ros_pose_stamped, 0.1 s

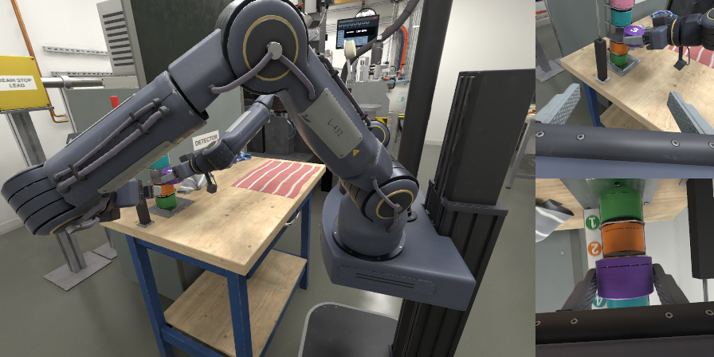R 679 44 957, 90 -13 -41, 14 99 0, 66. L 558 331 1033, 43 -81 -39, -88 -47 0, 110. Base. Camera 121 686 1247, 30 -88 -37, -95 -31 -3
right_pose: {position: {x: 0.6787, y: 0.0442, z: 0.9569}, orientation: {x: 0.058, y: 0.837, z: -0.040, w: 0.542}}
right_gripper: {position: 0.0660}
left_pose: {position: {x: 0.5583, y: 0.3312, z: 1.0326}, orientation: {x: 0.714, y: -0.432, z: 0.473, w: 0.283}}
left_gripper: {position: 0.1100}
base: {forward: 0.0000, left: 0.0000, turn_left: 0.000}

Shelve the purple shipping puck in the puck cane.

right_pose: {position: {x: 0.6984, y: 0.0416, z: 0.9569}, orientation: {x: 0.058, y: 0.837, z: -0.039, w: 0.543}}
right_gripper: {position: 0.0602}
